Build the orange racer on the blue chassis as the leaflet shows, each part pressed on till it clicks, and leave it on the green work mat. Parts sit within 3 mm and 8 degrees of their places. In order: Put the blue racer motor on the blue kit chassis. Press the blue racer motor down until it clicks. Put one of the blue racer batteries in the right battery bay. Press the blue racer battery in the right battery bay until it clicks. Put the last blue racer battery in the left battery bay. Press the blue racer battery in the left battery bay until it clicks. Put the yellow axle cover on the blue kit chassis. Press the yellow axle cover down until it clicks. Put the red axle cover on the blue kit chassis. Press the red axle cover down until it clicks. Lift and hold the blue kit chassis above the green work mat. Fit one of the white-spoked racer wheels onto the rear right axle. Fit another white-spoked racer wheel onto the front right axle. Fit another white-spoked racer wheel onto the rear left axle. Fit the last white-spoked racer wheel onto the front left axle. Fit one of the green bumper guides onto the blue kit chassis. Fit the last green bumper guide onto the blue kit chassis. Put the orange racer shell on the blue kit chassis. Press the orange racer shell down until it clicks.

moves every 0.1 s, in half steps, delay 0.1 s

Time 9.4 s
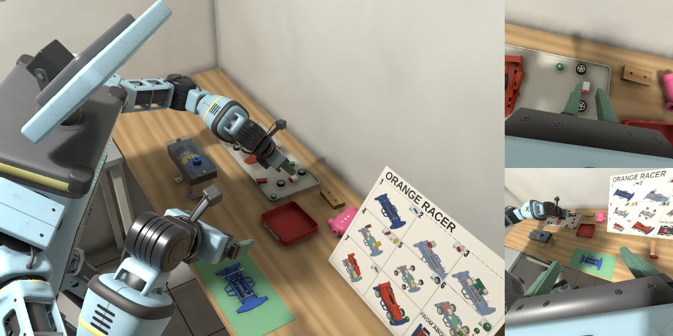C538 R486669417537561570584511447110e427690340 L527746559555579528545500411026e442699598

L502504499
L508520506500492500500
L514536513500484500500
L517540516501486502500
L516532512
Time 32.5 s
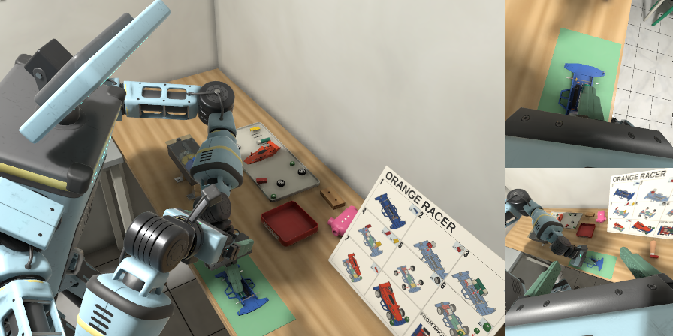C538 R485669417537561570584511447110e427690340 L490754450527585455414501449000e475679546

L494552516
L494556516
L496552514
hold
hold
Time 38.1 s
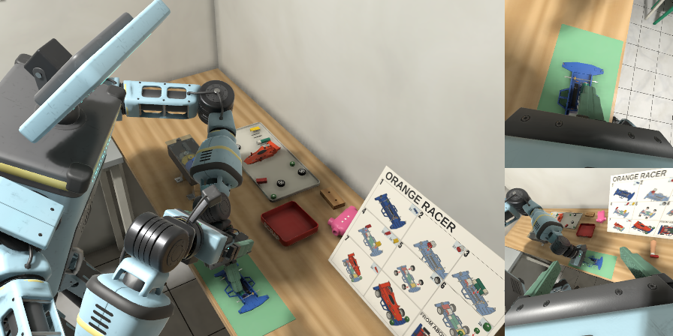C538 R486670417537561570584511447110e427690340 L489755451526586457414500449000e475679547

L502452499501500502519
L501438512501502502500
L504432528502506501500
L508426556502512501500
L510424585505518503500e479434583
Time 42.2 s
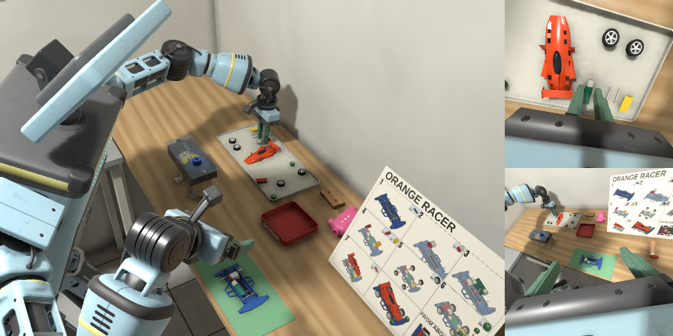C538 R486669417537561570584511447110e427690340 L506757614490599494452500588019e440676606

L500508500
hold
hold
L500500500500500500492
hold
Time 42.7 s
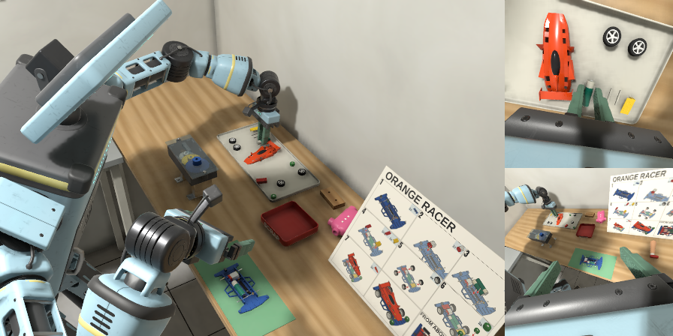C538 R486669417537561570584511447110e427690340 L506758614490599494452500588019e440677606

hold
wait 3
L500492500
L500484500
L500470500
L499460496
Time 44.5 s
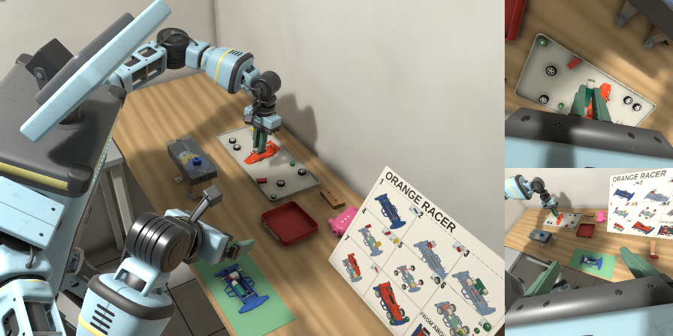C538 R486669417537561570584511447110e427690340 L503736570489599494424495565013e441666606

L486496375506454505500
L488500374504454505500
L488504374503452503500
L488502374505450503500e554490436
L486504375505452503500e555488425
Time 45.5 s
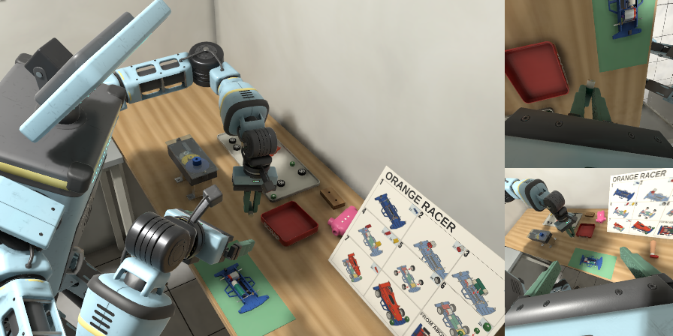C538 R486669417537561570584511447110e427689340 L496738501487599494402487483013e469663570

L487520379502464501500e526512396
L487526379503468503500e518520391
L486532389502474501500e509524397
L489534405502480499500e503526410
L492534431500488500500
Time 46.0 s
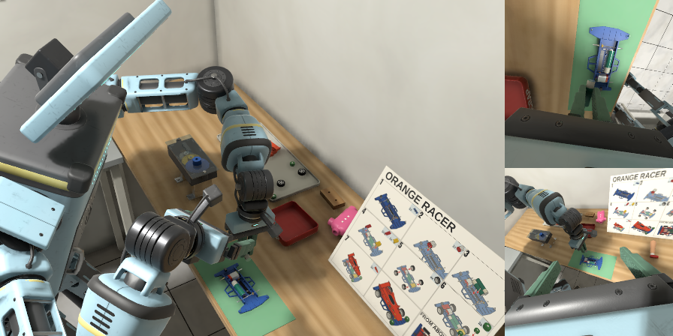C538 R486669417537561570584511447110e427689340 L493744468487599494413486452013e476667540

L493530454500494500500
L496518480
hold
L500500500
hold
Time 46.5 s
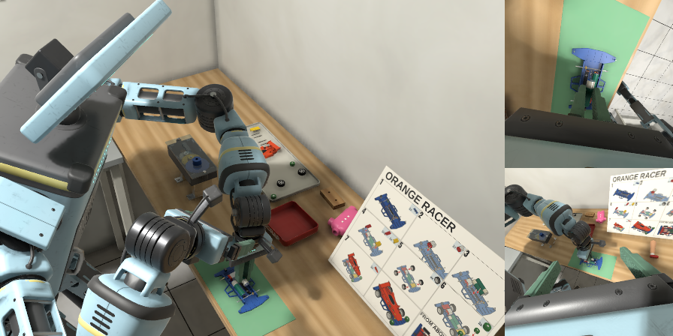C538 R486669417537561570584511447110e427690340 L492750457487599494416486447013e475672529

L500500500498500501496
L504510499498494501500
L506520498499490498500
L504522499
L502516499500498500500
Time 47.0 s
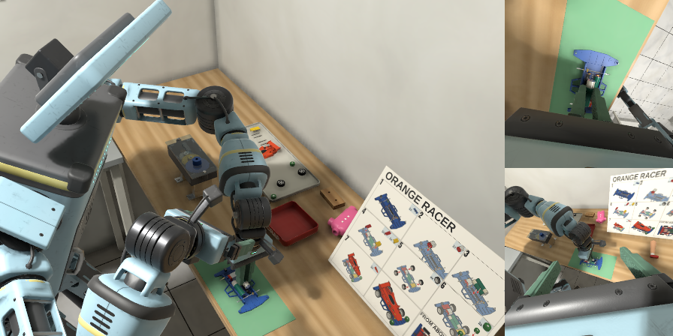C538 R486669417537561570584511447110e427690340 L492753456488599493419486444013e475673529

L500510500
L499506498
L503502495
L505500494
L503502497
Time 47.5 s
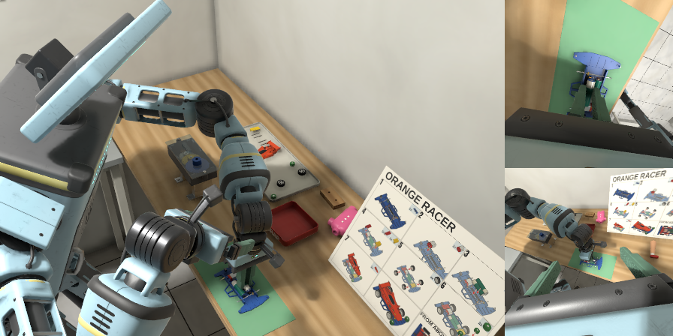C538 R486669417537561570584511447110e427690340 L493755456488599493419486443013e475675528

L501504498500500500510
L500502500500500500505
L500498500
L500490500
L500482500
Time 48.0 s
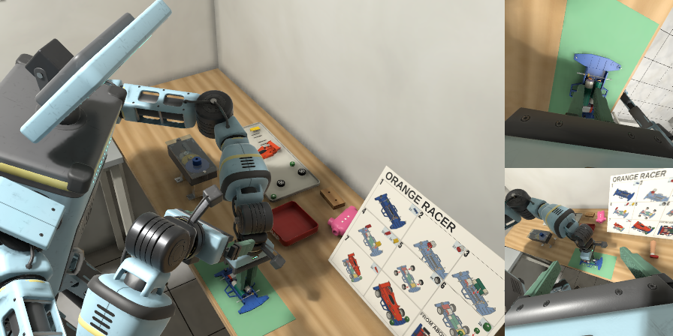C538 R486669417537561570584511447110e427690340 L493755455488599493419486443018e475675528

L501480502499500496500
L502486501498500492482
L504492501496502487500
L502496499496502480500
L502498501496502478500
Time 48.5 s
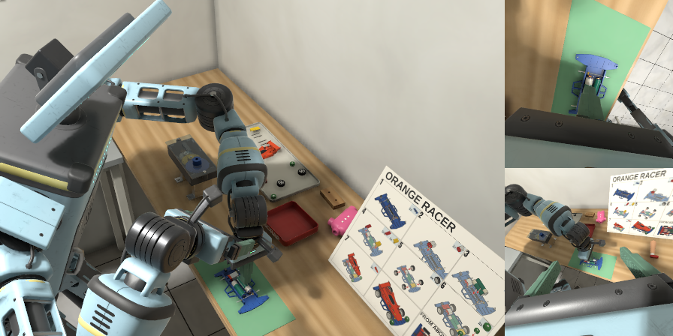C538 R486669417537561570584511447110e427690340 L494752456498600491417493444000e475671530

L504498501494502481500
L502500501497502488500
L500500500499500496500
hold
hold
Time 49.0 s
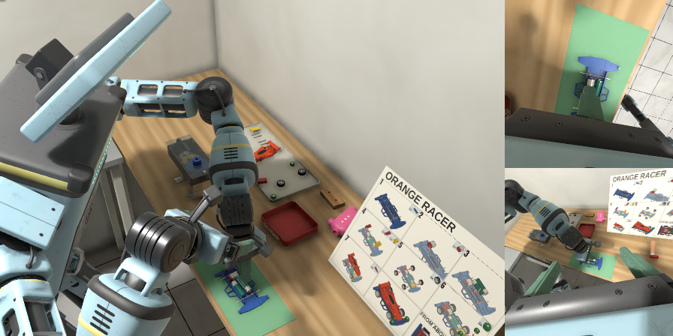C538 R486669417537561570584511447110e427690340 L494751456507599488417500445000e476668532

L501508498
L503514497
L501516498
L499514498
L498518501
L499522502
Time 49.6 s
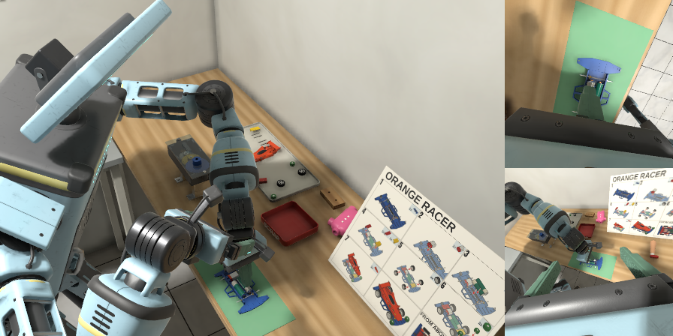C538 R486669417537561570584511447110e427690340 L494754455507599488416500445000e475671531

L497528505
L497530505
L497532505
L496534507
L496538507
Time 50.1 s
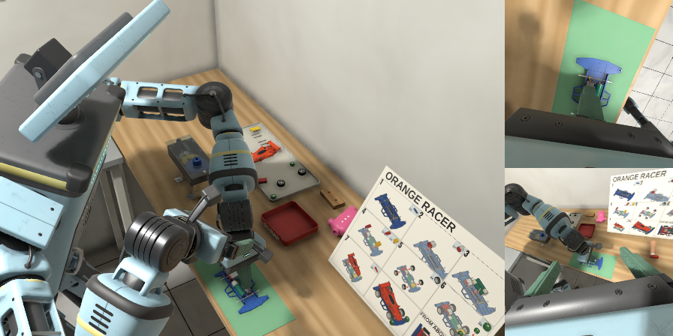C538 R485669417537561570584511447110e427690340 L494756455508599487416500445000e475672531

hold
hold
L499516504e500500494
L501496504
L494488514
L486486523
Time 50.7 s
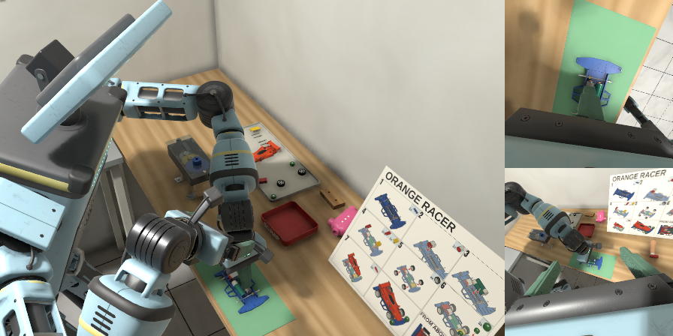C538 R486670417537561570584511447110e427690340 L494755456507599488416499445000e476670532

L489496518
L497508505
L498522501
L497528503
L495528506
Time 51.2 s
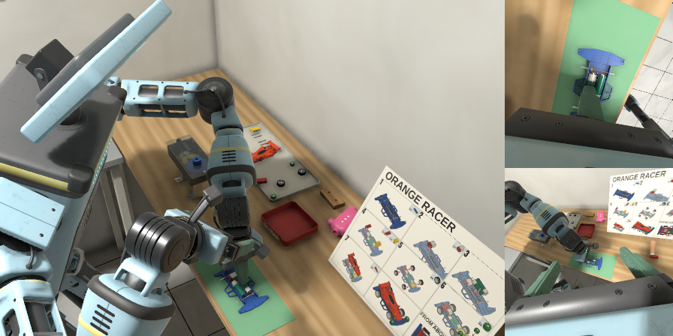C538 R486669417537561570584511447110e427690340 L492756458508599488416500445000e476670534

L495534506
L495538506
L493540506
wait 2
L497514503
L501490502
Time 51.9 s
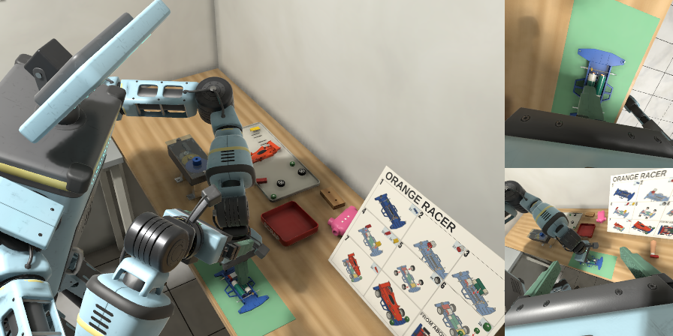C538 R486669417537561570584511447110e427690340 L492756458508599487416500445000e476670534

L500466500
L502446501500500500540
L502442514499494498540
L507442531498484499539
L516446560495464497500e493448561
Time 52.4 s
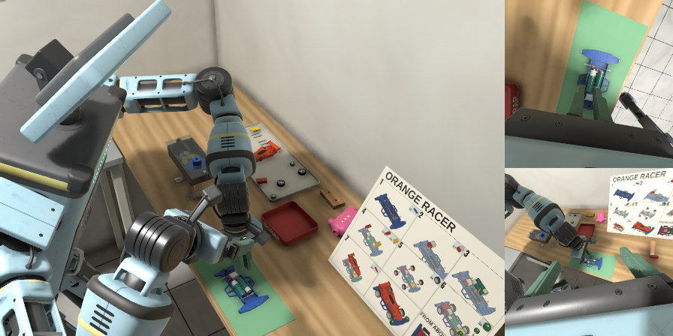C538 R486669417537561570584511447110e427690340 L493745461509599488418500442023e476664537

L520454582492446494500e488452579
L519468586493436490500e485462575
L520482582493434490500
L520490575495434489500
L519492572497434488500
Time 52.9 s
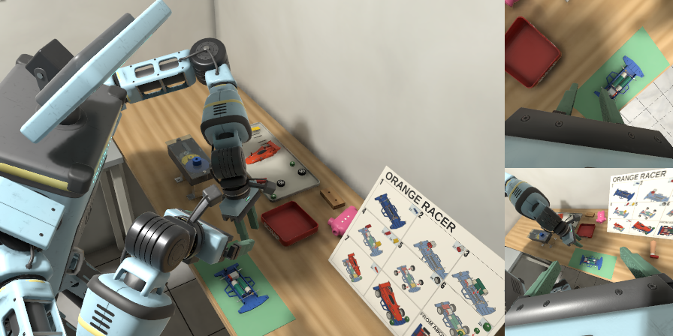C538 R486669417537561570584511447110e427690340 L498735484525596490465500406041e471652559

L516496568499434488500
L515498566499434488500e490490524
L513502567501434489500e492490517
L513502567503434489500e495496512
L512504567505436488500e497498505
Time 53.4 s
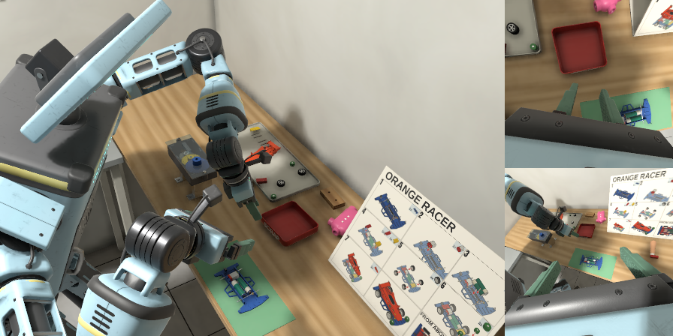C538 R486669417537561570584511447110e427690340 L502734501535593507521500402041e469650565

L511504566505436488500
L511504566507436489500
L509508566508438491500
L507508567510438491500
L505510567510438493500e503510497
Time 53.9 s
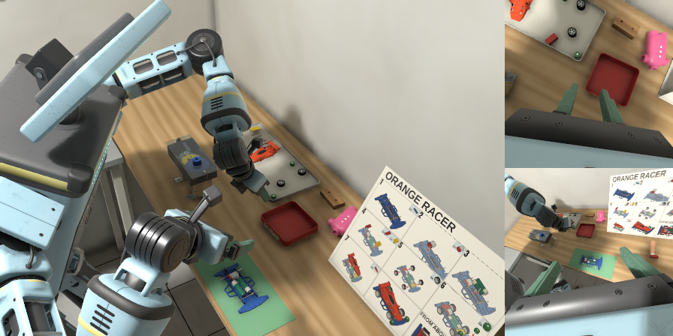C538 R486669417537561570584511447110e427690340 L504735519532589534573500431041e468651567

L505512567511440495500e503510497
L506514571511440495500e502514501
L505518574512440497500
L504522576512440499500
L502528577512446499500
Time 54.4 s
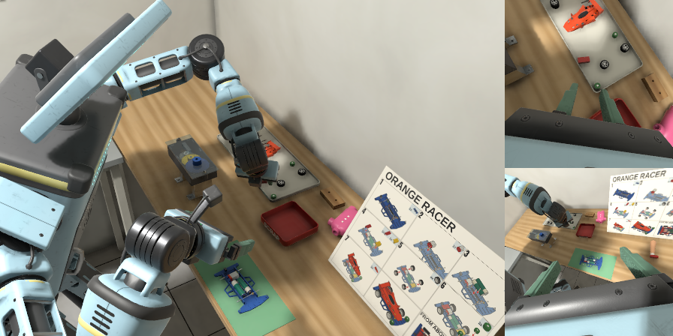C538 R486669417537561570584511447110e427690340 L506739539509583555599500483041e469655568

L503532574510454499500
L503534560506470500500
L502530541502486499500
L500516523
L500504506500500500500
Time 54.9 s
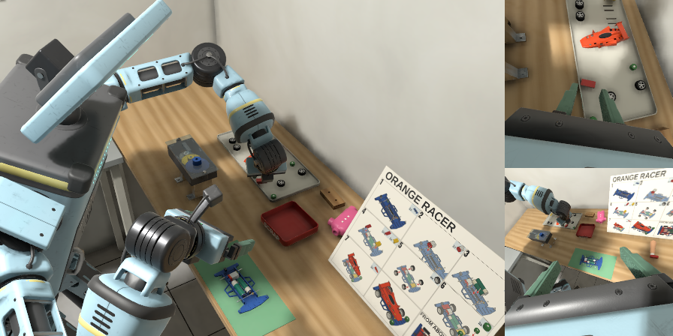C538 R486669417537561570584511447110e427690340 L506748555492579560599500514041e468663572

hold
hold
hold
hold
L523490506497506505500
L545480512491516511500
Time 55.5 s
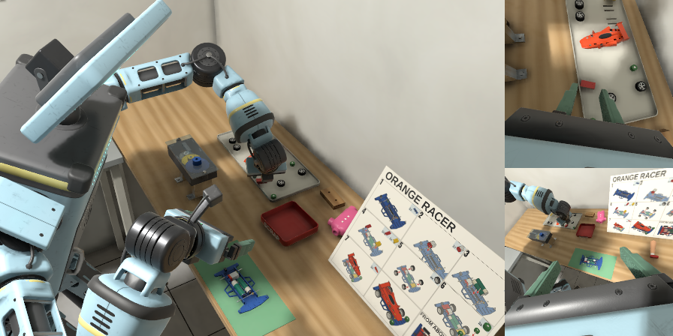C538 R486669417537561570584511447110e427690340 L508747556491579560599502512041e468663572

L550480512479534521500
L543488510471550527500
L536492510469556528500
L534492509469560528500
L531492507469562524500
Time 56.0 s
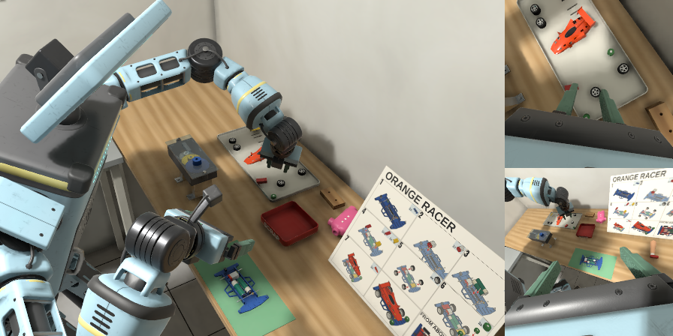C538 R486669417537561570584511447110e427690340 L518743559494590544594520471041e466662576

L527494507470564519500
L523496508470564517500
L522496510469564515500
L520496513470566511500
L519496513471568507500
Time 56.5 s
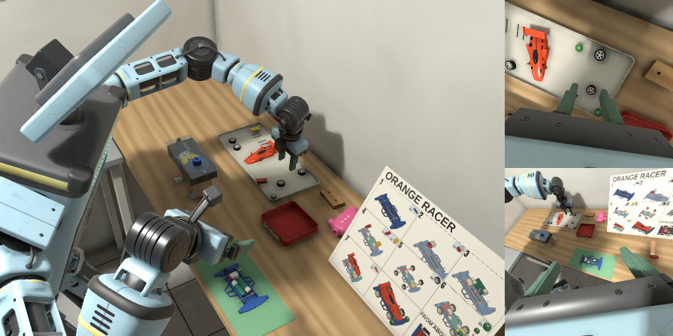C538 R486669417537561570584511447110e427690340 L525741561497598518555517418041e462664584

L511498516471568502500
L503500518472566498500
L494502514472566496500
L485504513473568493500
L479506508474568489500
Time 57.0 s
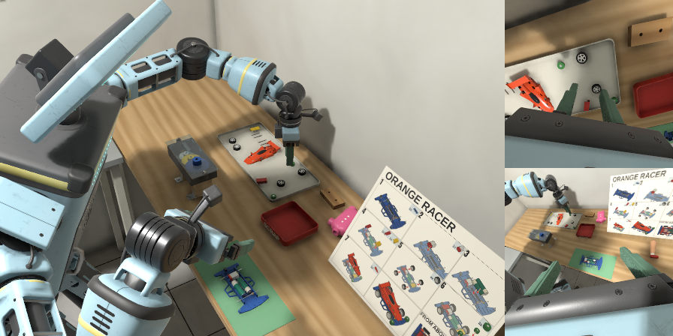C538 R486669417537561570584511447110e427690340 L526741565501600492495492400041e456668592

L476506505473566485500e463512538
L476506503474566483500
L475506501475566478500
L473508500474564474500
L471508500475562472500
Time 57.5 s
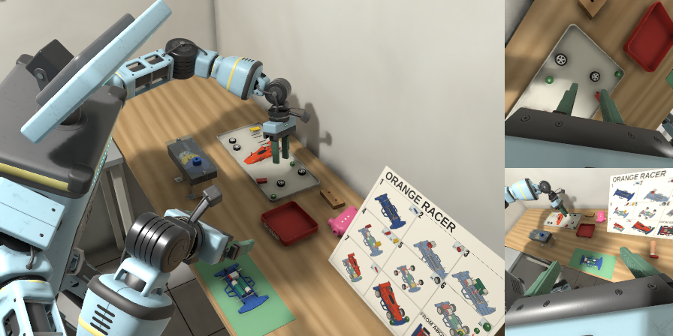C538 R486669417537561570584511447110e427690340 L519743566505593464431477431041e443674604

L468506499476560469500
L466506498476560468500
L466508498478554467500
L464510498480546468500
L462514499487532477500
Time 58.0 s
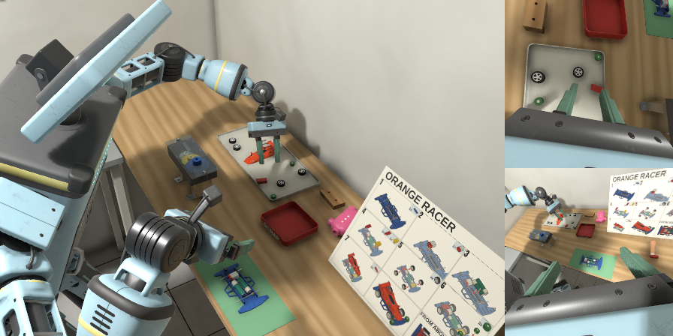C538 R486669417537561570584511447110e427690340 L509745566507582443402494479041e432680610

L465514500492518486500
L477508500
hold
L500500500500500500500
hold
L501502498500498500460
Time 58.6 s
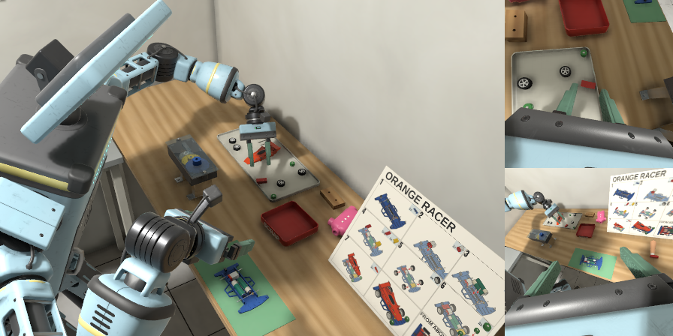C538 R486669417537561570584511447110e427690340 L505747566508579439401500487041e428680613

L507504481500490500500
L513506465500482500500
L517508458500476500500e506492498
L517508458500476500500e507496496
L517506458498476501500e507500496
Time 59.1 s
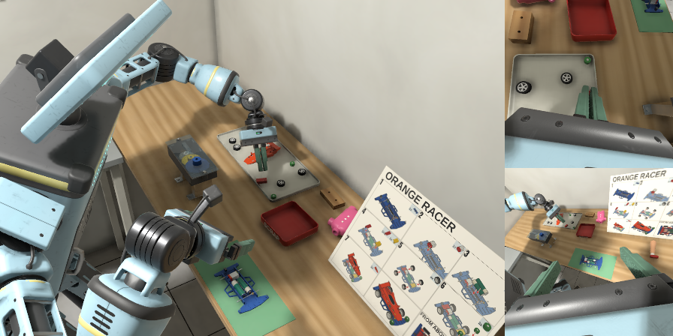C538 R486669417537561570584511447110e427690340 L507749560515579441403500475000e429680612

L515510460500476500500
L515510460500476500500
L516506462499476498500
L510504476500486500500
hold
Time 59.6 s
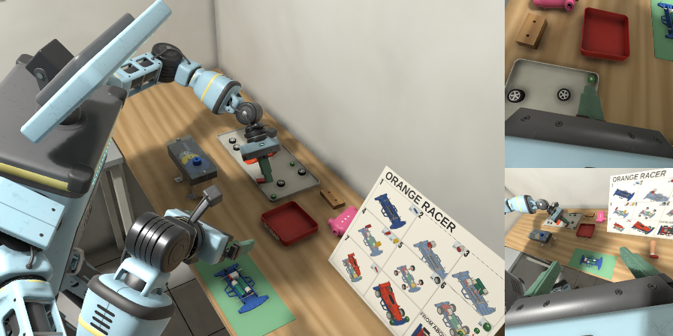C538 R486669417537561570584511447110e427690340 L512751548529579446412500453000e432680611

hold
hold
L508508483
L517516466
L520518463500498500500
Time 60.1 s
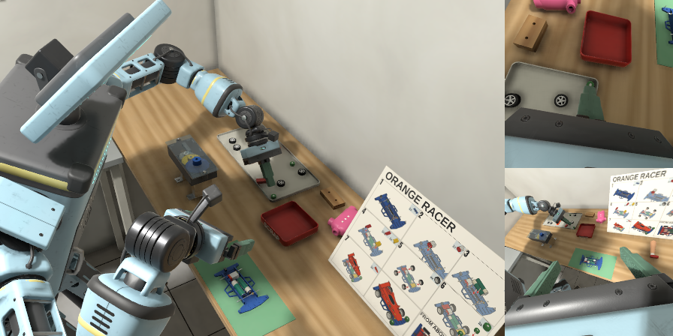C538 R486669417537561570584511447110e427690340 L514753544529579446412500453000e435681609

L518516468
L512514476
L506512486
L503510495
L501508498
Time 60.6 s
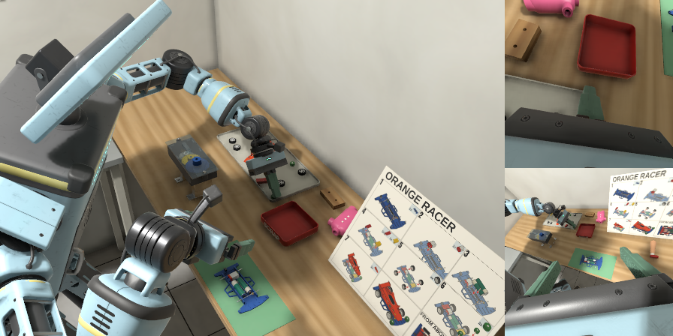C538 R486669417537561570584511447110e427690340 L517756538529579446412500452000e440683605

L502504499
L500504500
L499504502
L495504506500502500500
L492502509500512500500
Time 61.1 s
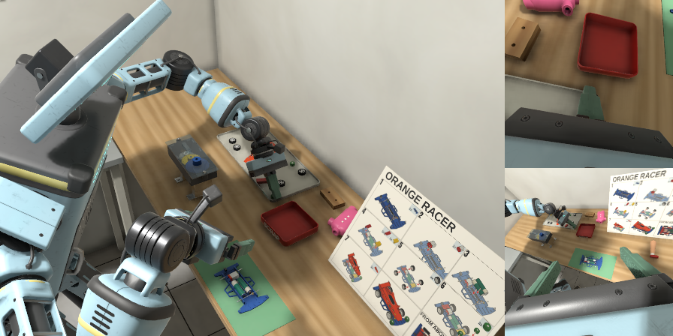C538 R486669417537561570584511447110e427690340 L517757539529579446412500453000e440684605

L491500511500524500500
L489500514500530500500
L490502515500534500500
L492502515500536500500
L493500512500534500500
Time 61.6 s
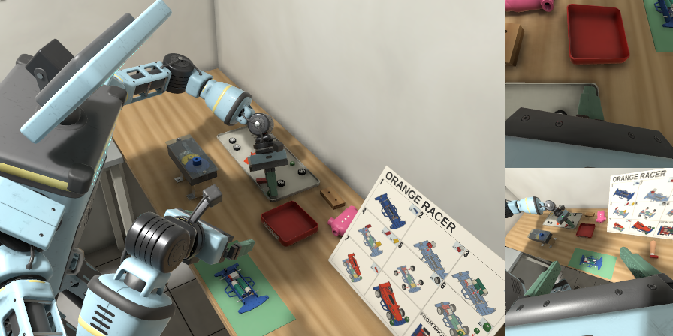C538 R486669417537561570584511447110e427690340 L514757542513579440402500479000e441687604

L495500510500522500500
L497498505
L501490502500496500500
L503480503500486500500e491480511
L499476517500478500500
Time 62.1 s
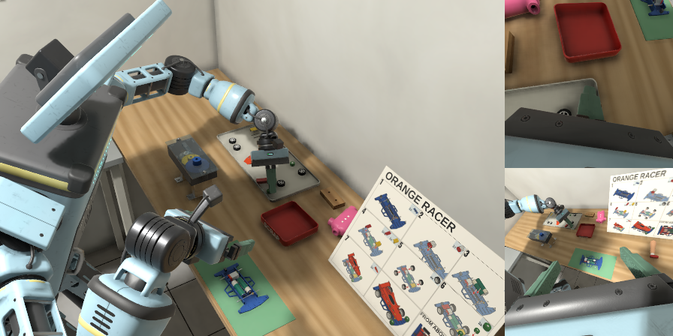C538 R486669417537561570584511447110e427690340 L514756544509579439401500486000e441687603

L495476533500472500500
L486476546500466500500
L483474547500466500500
L486484529500480500500
L495496510500494500500
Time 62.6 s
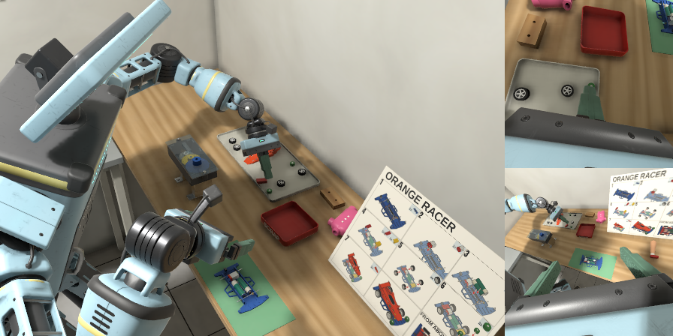C538 R486669417537561570584511447110e427690340 L510749554525579444409500459000e431680611

hold
hold
L499480511502488514540
L496464522506474527540
L493464533511460536540
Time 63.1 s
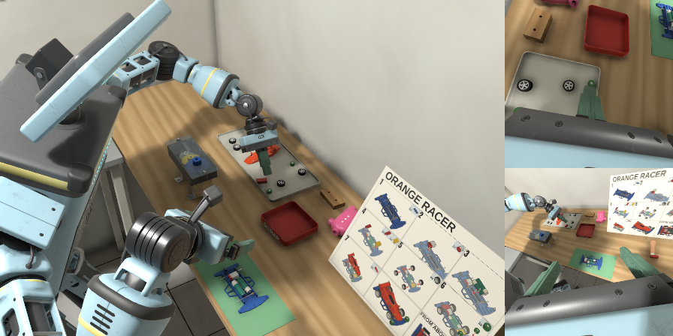C538 R486669417537561570584511447110e427690340 L510746555524581446412494453006e429679612

L491476540513452544528
L492482544515446544500
L493488546518444541500
L494492550521442537500
L494494550523440535500e520480490
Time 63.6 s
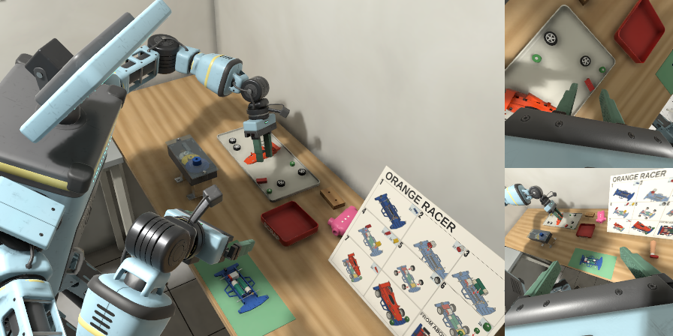C538 R486669417537561570584511447110e427690340 L508740568510595469456476413041e431673612

L494496552526438530500
L495496554526438526500
L496498556527438521500
L496498556530438518500
L496500556531436514500
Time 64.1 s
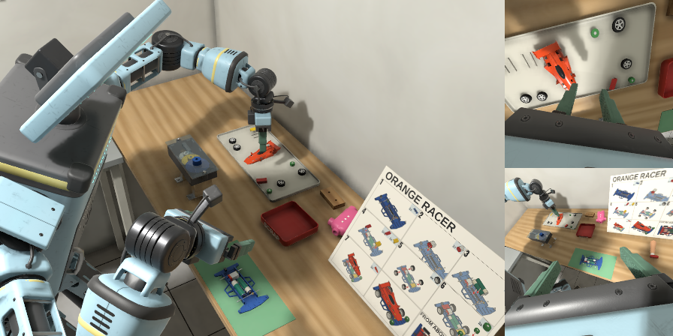C538 R486669417537561570584511447110e427689340 L506739582498600492511493401041e435669610

L496500556532436509500
L494500558535438506500e517486489
L496502557536438502500
L498502557537438497500
L496502557538438495500
